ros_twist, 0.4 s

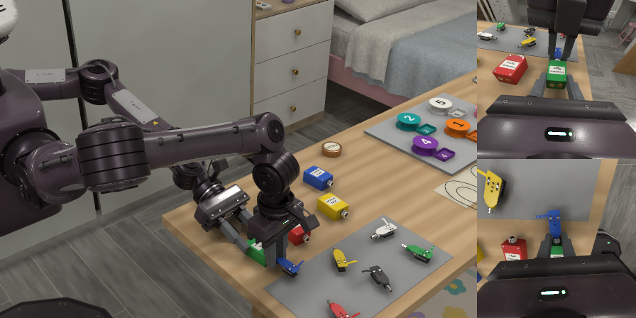R 385 -509 22, 6 1 -100, -99 -10 -6, 20. L 380 -442 24, 8 -92 -38, -100 -9 0, 40. Camera -225 -1129 803, 54 65 -54, 77 -64 0

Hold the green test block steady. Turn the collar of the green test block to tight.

right_twist: {linear: {x: -0.002, y: 0.002, z: -0.001}, angular: {x: 0.03, y: -0.72, z: 0.17}}
right_gripper: {position: 0.020}
left_twist: {linear: {x: 0.000, y: 0.000, z: 0.000}, angular: {x: 0.00, y: 0.00, z: 0.00}}
left_gripper: {position: 0.035}
